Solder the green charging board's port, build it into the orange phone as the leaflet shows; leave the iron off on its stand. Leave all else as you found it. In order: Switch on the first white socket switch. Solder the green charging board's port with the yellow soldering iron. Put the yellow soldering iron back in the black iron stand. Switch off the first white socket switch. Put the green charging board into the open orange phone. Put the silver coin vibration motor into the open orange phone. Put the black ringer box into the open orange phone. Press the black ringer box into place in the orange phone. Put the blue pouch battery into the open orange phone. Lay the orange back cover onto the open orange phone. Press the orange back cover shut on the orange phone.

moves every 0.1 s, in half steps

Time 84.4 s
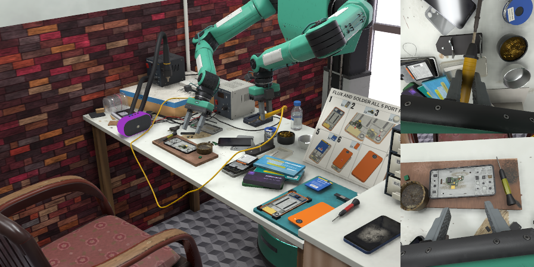C523 R478704724462582456424500565060e498641839 L550683699506599489590500544018e589591632

L402488489500470500500e461492523
L401492486499470502500
L401496486499472502500
L402500484499472502500
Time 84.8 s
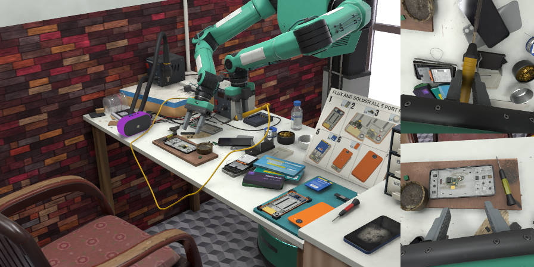C523 R478705724463582456424500565060e498641839 L527681696509599490578499563018e580591638

L404508481499472502500
L404514478499472502500
L406516478499472502500
L417520479497474501500
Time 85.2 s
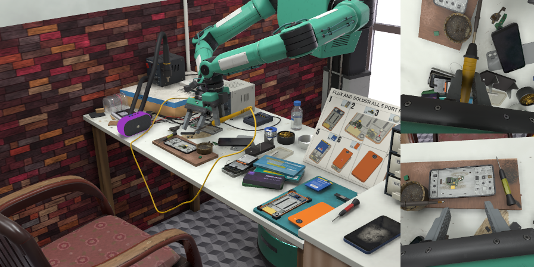C523 R478705724463582456424500565060e498641839 L505684691511599493562499578018e571595646

L442528484497482501500e467524536
L467538492499492502500e477524528
L488538497
L499530497499498502500
